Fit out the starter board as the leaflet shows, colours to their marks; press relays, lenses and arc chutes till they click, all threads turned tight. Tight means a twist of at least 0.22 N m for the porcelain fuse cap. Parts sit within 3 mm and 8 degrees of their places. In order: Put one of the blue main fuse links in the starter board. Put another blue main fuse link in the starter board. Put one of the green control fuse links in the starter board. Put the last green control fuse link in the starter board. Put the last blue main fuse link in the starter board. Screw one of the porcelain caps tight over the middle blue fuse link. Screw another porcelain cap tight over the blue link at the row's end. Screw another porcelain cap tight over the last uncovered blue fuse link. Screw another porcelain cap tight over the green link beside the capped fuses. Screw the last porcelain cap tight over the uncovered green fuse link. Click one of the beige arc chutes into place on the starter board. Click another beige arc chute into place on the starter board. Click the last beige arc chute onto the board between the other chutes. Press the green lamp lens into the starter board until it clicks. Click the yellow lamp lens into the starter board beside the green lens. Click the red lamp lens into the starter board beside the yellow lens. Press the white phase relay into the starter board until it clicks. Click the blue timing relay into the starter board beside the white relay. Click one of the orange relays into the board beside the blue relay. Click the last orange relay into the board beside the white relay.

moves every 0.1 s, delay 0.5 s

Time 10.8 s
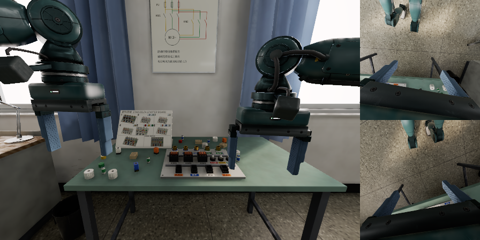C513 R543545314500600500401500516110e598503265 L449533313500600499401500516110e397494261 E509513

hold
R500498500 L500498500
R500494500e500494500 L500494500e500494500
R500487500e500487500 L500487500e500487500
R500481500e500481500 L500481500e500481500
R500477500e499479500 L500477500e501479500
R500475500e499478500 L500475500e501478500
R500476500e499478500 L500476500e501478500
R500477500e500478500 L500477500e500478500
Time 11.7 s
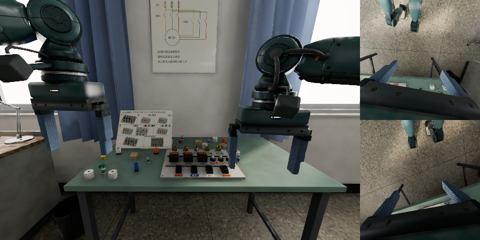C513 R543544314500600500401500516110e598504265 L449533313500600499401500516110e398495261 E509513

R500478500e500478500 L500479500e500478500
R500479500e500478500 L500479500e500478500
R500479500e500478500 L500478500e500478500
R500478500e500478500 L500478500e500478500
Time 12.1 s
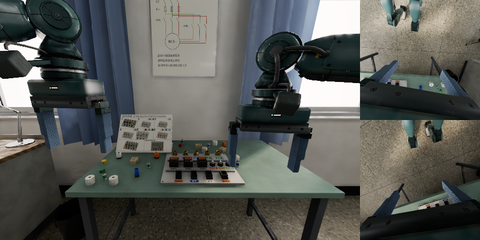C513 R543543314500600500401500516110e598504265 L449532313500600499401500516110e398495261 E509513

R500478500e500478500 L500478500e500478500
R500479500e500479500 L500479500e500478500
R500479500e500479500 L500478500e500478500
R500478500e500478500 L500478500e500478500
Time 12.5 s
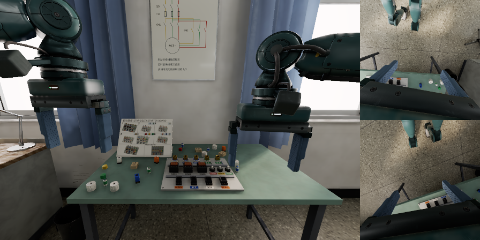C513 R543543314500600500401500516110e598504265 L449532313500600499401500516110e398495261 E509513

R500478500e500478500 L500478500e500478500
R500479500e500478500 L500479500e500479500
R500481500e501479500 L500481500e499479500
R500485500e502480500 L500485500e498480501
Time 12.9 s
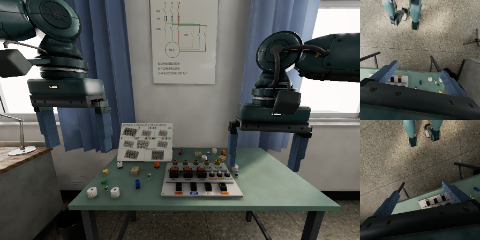C513 R543543314500600500401500516110e598504265 L449532313500600499401500516110e398495261 E509513

R500491500e502486500 L500491500e498486501
hold
R500499500
hold
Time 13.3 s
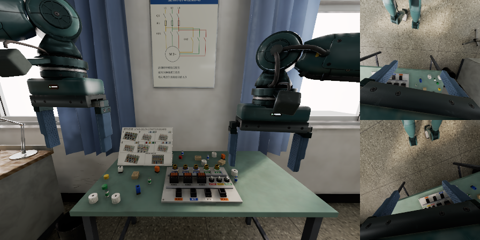C513 R543543314500600500401500516110e598504265 L449532313500600499401500516110e398495261 E509513

hold
hold
B501500500
B506499501
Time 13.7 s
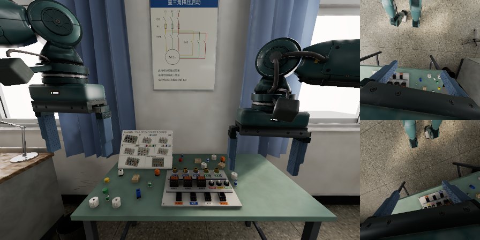C513 R543545314500600500401500516110e598503265 L449534313500600499401500516110e397494261 E509513

B513497502
B522494504
B530492505
B538491506
B545489507
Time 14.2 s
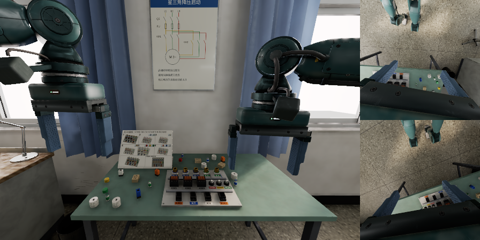C513 R543545314500600500401500516110e598503265 L449534313500600499401500516110e397494261 E509513

B551488508
B556486509
B560486510
B566484511
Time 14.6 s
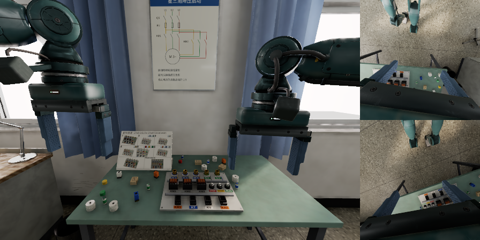C513 R543545314500600500401500516110e598503265 L449533313500600499401500516110e397494261 E509513

B569484511
B570483511
B571483512
B572483512
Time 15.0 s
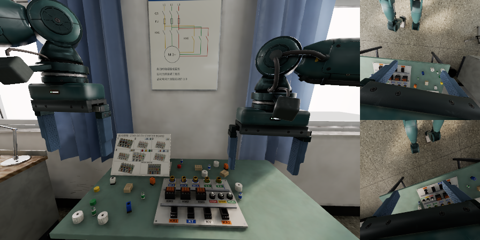C513 R543545314500600500401500516110e598503265 L449534313500600499401500516110e397494261 E509513

B571483512
B570483511
B568484511
B564485511
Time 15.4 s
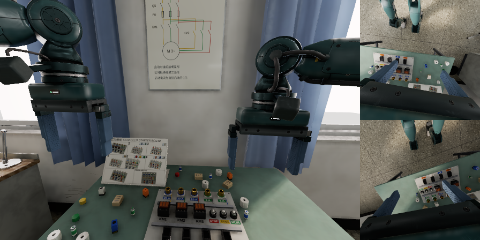C513 R543545314500600500401500516110e598503264 L449534313500600499401500516110e397494261 E509513

B559486510
B553487509
B548488508
B541490507
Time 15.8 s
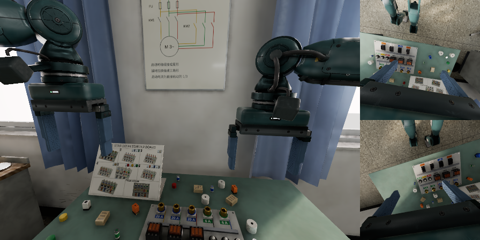C513 R543545314500600500401500516110e598503265 L449534313500600499401500516110e397494261 E509513

B535492505
B527494504
B519495503
B510497502
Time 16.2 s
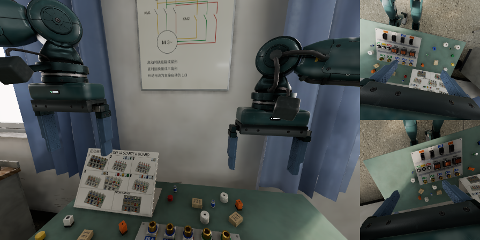C513 R543545314500600500401500516110e598503265 L449534313500600499401500516110e397494261 E509513

hold
hold
hold
hold
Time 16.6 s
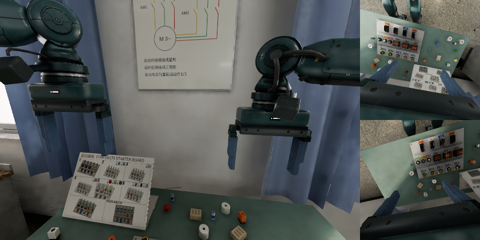C513 R543545314500600500401500516110e598503264 L449534313500600499401500516110e397494261 E509513

hold
E503507
E514529
E529561
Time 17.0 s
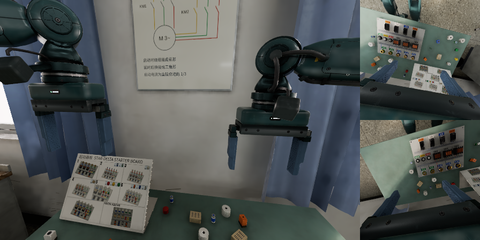C513 R543545314500600500401500516110e598503265 L449533313500600499401500516110e397494261 E509513

E543592
E550608
E548604
E537580
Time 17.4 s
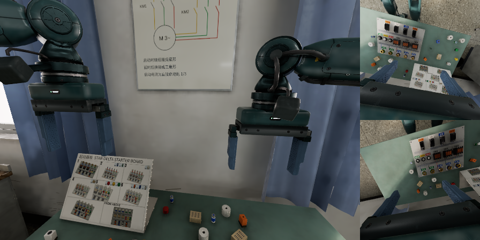C513 R543545314500600500401500516110e598503264 L449533313500600499401500517110e397494261 E509513

hold
hold
hold
hold
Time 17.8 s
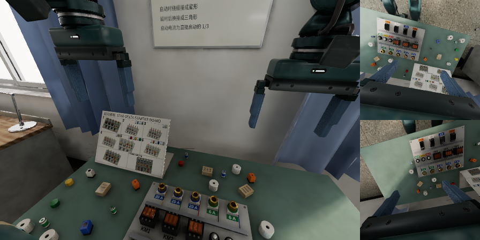C531 R555538307500600500405500530110e603496250 L462526320500600499405500531110e403487276 E518531

hold
hold
hold
R501507504500504500460 L495509501
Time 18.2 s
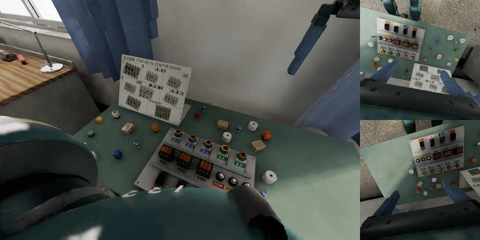C546 R565532301500600500409500542110e605490239 L474520325500600499409500542110e410481289 E525547

R502515510499509501460 L488519503
R503526517499516501460 L479532507
R504535523498522501460 L473542509
R505544529498527502460e496511521 L468549509
R507550533498531502460e495513524 L466552510
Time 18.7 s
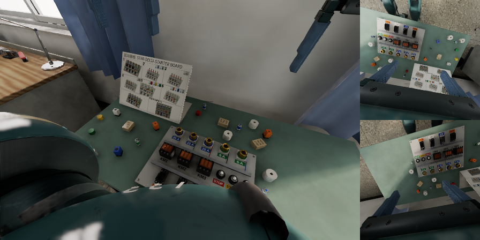C547 R565532301500600500409500542110e605490239 L474520326500600499410500543110e410481289 E525547

R507551534499532502500e495517525 L466554510
R507552534499533502500e494520527 L465554510
R507550534499532503500e494522526 L466552510501500500500
R506548533500531503500e493522525 L467549510
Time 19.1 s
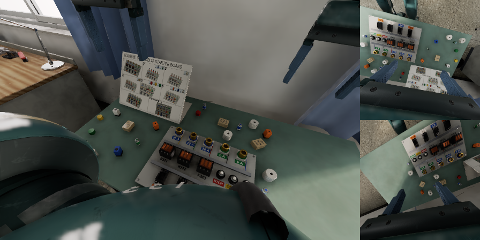C547 R566544309498600498423500564074e605493243 L465535328500600499410500543110e402488291 E525547

R505542528500526502500 L473542508
R504532522500520501500 L480533507e498595512
R504527519501517501500 L483528506e505579506
R504526518501516502500 L481528505500500501500e503550493
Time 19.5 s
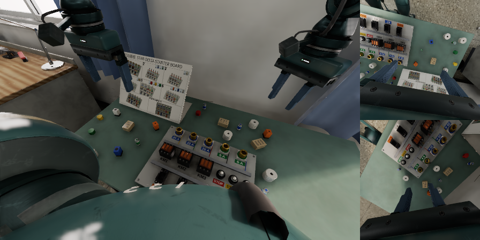C547 R569565323494600497460501592039e602499254 L451557332500600499410501543110e388508293 E525547

R505534523501521502500 L477532506e498534482
R506545530501528502500 L473540507e495528475
R507550535501531502500e488542523 L475540508e493517475
R507550535501532503500 L480534506e493506479
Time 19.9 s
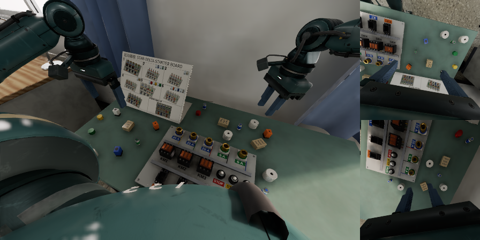C547 R571581333490600499494501600039e599508263 L441574335501600500410501543110e382542296 E525547

R507546532502529503500 L489524503e494499486
R506539528502525502500 L495517502e496497492
R505534522502520501500 L498510501e498497497
R504529517502515500500
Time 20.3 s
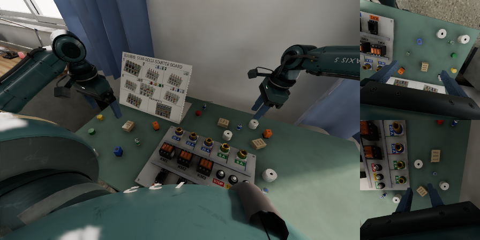C547 R573597344488599503527500596039e596518270 L431589337500600499410501543110e382561290 E525547

R503522511502509500500
R501516505501504500500
R500508502
hold
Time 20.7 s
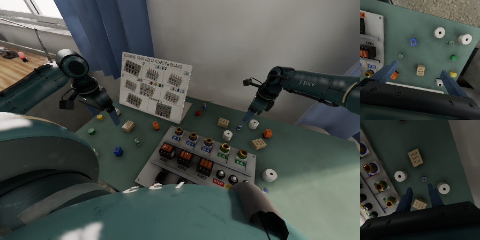C547 R576615356486599509562501578039e589535279 L427599339500600500410500543110e380562284 E525547

R500500500
hold
hold
hold
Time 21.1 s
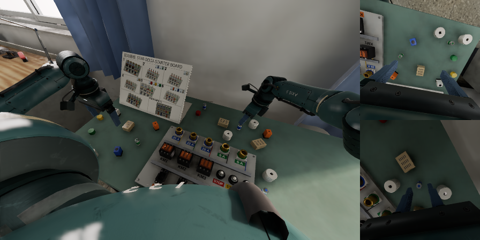C547 R577624360487598512571500571039e583545281 L426599339500600500410500543110e380562284 E525547

R500506500500500500490
R499512499
R498517499
R499517499
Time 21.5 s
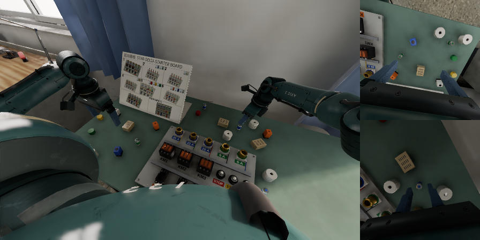C547 R577624360488598512571500571039e582546282 L426599339500600500410500543110e380562284 E525547

R499515499
R499510500
hold
hold
hold
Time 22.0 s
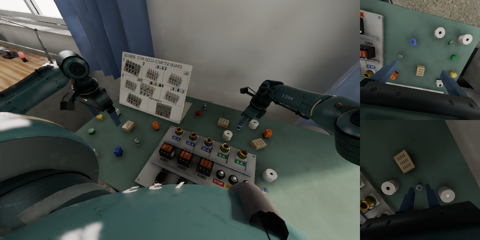C547 R576628360487598512571500571029e581549282 L426599339500600500410500543110e380562284 E525547

R501500500500500500471
hold
hold
hold
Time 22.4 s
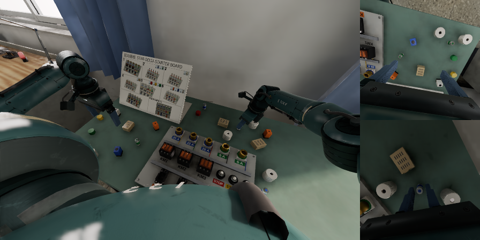C547 R576633359487598512571500571029e579553282 L426599339500600500410500543110e380562284 E525547

hold
hold
hold
hold
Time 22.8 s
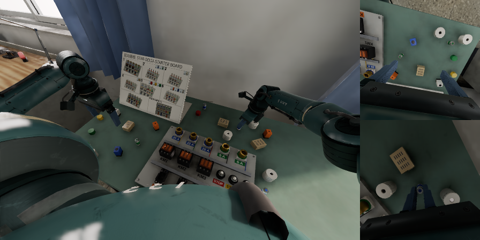C547 R576633359487598512571500571016e579553282 L426599339500600500410500543110e380562284 E525547

R499491499
R499481499
R499467499e517475496
R495462498
R484465496
R470476492
R456488488
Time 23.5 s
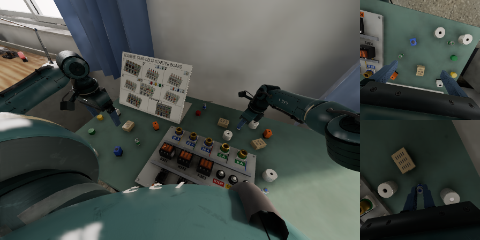C547 R576630359488598512571500571016e580551282 L426599339500600500410500543110e380562284 E525547

R447496486
R441500484
R441500484
R441500484
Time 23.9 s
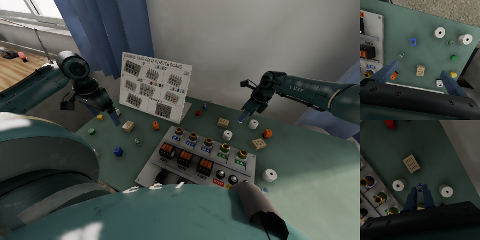C547 R571617358488598513571500571016e586540280 L426599339500600500410500543110e380562284 E525547

R442500484
R446500486
R452501486
R461503489e481502505
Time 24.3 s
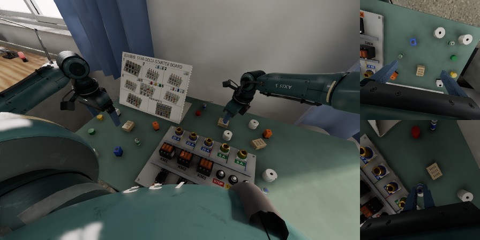C547 R549614352488598513571500571016e584532281 L426599339500600500410500543110e380562284 E525547

R470505492e486506504
R482508495e492509503
R492510498e497510502
Re500507501
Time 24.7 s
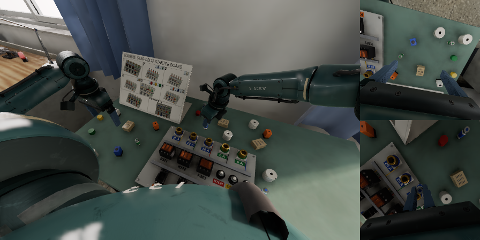C547 R526615346488598513571500571016e574528284 L427599339500600500410500543110e380562284 E525547

hold
R500500500
hold
hold
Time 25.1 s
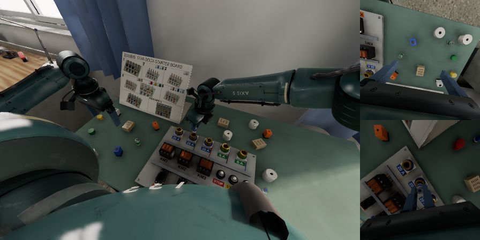C547 R515617343488598512571500571016e568529285 L427599339500600500410500543110e380562284 E525547

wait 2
R500506500
R501512500e502512501
R501516500e504519501
R501515500
R499514500
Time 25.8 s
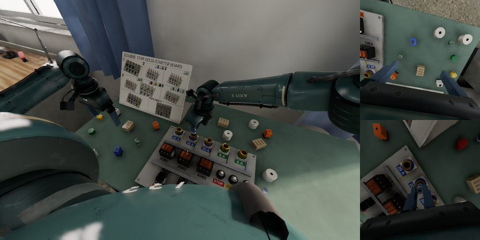C547 R515618343487598513571500571016e567531286 L426599339500600500410500543110e380562284 E525547

R499512500
R500507500
hold
hold
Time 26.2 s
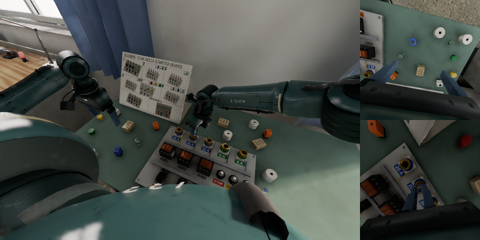C547 R515623343487598512571500571016e568535286 L426599339500600500410500543110e380562284 E525547

R500500500500500500513
hold
hold
R500499500
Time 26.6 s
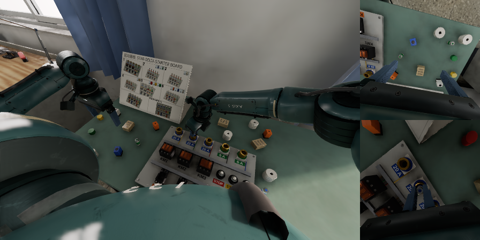C547 R515627343487598513571500571016e568539286 L426599339500600500410500543110e380562284 E525547

hold
hold
hold
hold
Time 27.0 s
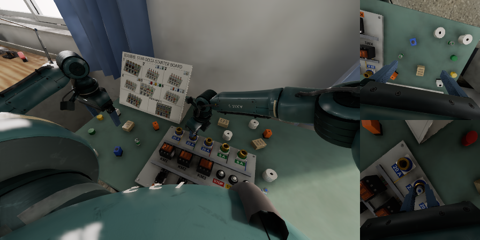C547 R515627343487598513571500571028e568539286 L426599339500600500410500543110e380562284 E525547

R502490498
R506481495499500499510
R516479485
R526485473498500498500
R537492463497500498500
R544498456497500497500
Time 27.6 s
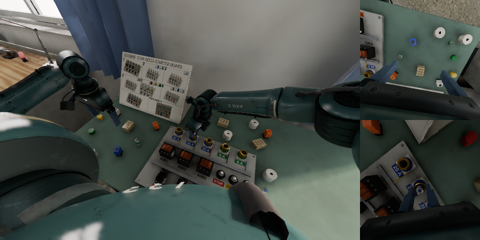C547 R515626343487598513571500571029e568539286 L426599339500600500410500543110e380562284 E525547

R548501452497501497500
R548501452497500497500e539479474
R547501452496500497500e540485471
R547501452496500497500e545497466
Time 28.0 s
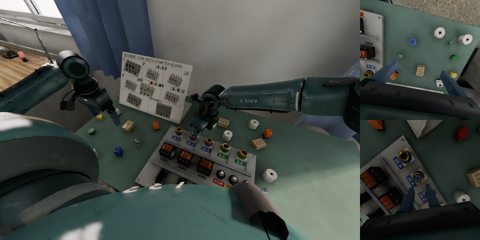C547 R521619337489599512571500571030e576530283 L427599339500600500410500543110e380562284 E525547

R548501452496500497500e551509459
R547501453496500497500e550516454
R544501455e544518451
R539502460497500498500e536517452
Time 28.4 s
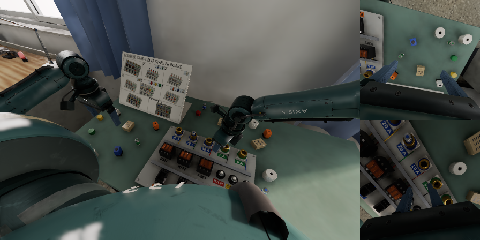C547 R540619318493599508571499571039e592521274 L426599339500600500410500543110e380562284 E525547

R532507468497500498500e526520461
R524512476498500498500e516519473
R514515486e508513486
R505514494499500499500e501509499 L500501500
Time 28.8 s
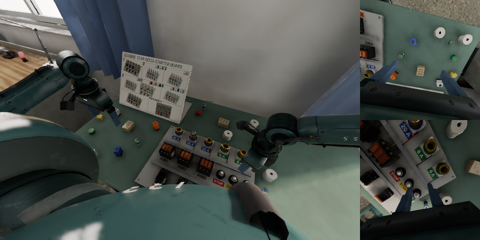C547 R560618298497600504571500571039e612523258 L426599339500600500410500543110e380562284 E525547

R501509499
hold
hold
hold
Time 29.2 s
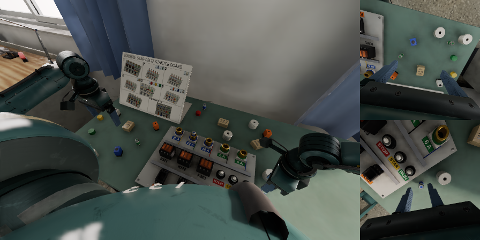C547 R573621285499600501571500571039e624531241 L426599339500600500410500543110e380562284 E525547

hold
R500505500500500500490
R500511500e501512500
R501516500e502520498
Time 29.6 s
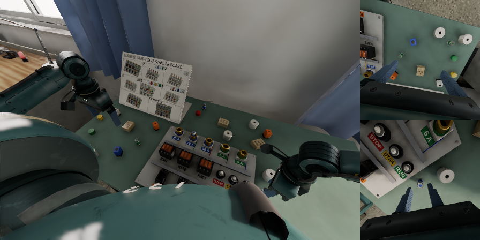C547 R575625283500600500571500571039e625533240 L427599339500600500410500543110e380562284 E525547

R502516501e501515500
R501513501e499508503
R500509501e499504503
hold
hold
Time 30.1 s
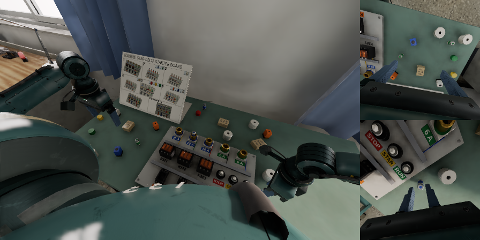C547 R575628283500600500571500571029e625535240 L427599339500600500410500543110e380562284 E525547

R500500500500500500471
R500500500
hold
hold
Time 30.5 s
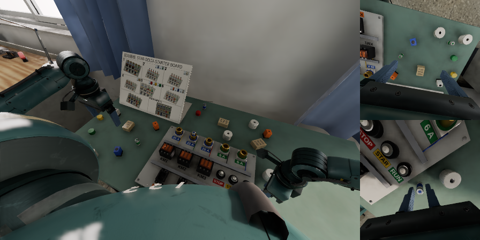C547 R575633283500600500571500571029e625540241 L427599339500600500410500543110e380562284 E525547

hold
hold
R500490500
R499479500
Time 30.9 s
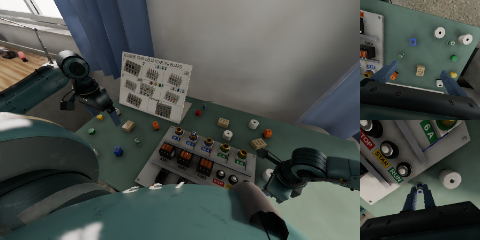C547 R575633283500600500571500571016e625540241 L427599339500600500410500543110e380562284 E525547

R498467502
R495462505
R487467515
R478478526
R469489538e476494544
